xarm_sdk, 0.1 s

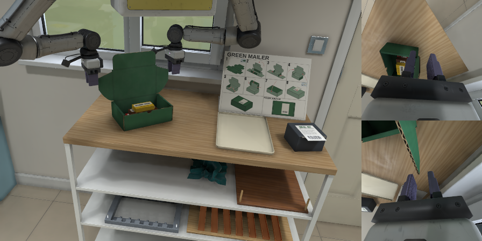R 322 -170 182, -1 0 -100, 99 16 -1, 28. L 259 216 182, 0 0 -100, 99 17 -1, 28. Base. Camera -960 308 659, 81 -34 -48, -35 -93 6
right.set_servo_cartesian([322.4, -170.1, 181.9, -179.3, -0.1, 99.3])
right.set_gripper_position(257)
left.set_servo_cartesian([258.6, 215.6, 182.2, -179.7, 0.2, 99.7])
left.set_gripper_position(253)
base.move(0.0, 0.0, 0.0)

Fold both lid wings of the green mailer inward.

right.set_servo_cartesian([318.2, -141.1, 181.9, -179.4, -0.1, 99.3])
right.set_gripper_position(4)
left.set_servo_cartesian([264.8, 187.2, 183.2, -179.5, 0.3, 99.5])
left.set_gripper_position(0)
base.move(-0.1, 0.0, 0.0)
